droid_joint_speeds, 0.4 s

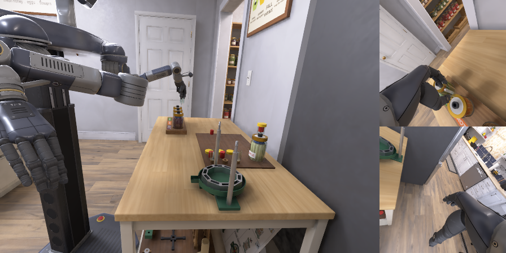R joints -11 78 84 131 -47 -107 -92, 321 -397 209, 0 0 -100, 96 -30 0, 96, tips 15 -12 123, 21 106 124, 4 106 125, -13 107 122, -28 104 102. L joints 97 76 -67 82 40 -91 58, 321 689 233, 1 -1 -100, -8 -100 0, 25, tips 16 -26 124, 24 -66 126, 7 -66 125, -10 -43 56, -22 -42 51. Torso joints 593. Base. Camera 661 -646 406, -19 94 -28, 98 21 5

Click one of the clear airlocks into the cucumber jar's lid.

[0.00, 0.00, 0.01, 0.00, 0.00, 0.00, 0.00, 0.00, 0.000, 0.000, 0.000, 0.000, 0.000, 0.000, 0.000, 0.000, 0.000, 0.000, 0.000, 0.000, 0.000, 0.000, 0.000, -0.10, 0.07, 0.09, -0.71, -0.23, 0.03, 0.19, 0.89, 0.000, 0.000, 0.000, 0.000, 0.000, 0.000, 0.000, 0.000, 0.000, 0.000, 0.000, 0.000, 0.000, 0.000, 0.000, 0.001, 0.000, 0.000, 0.000]
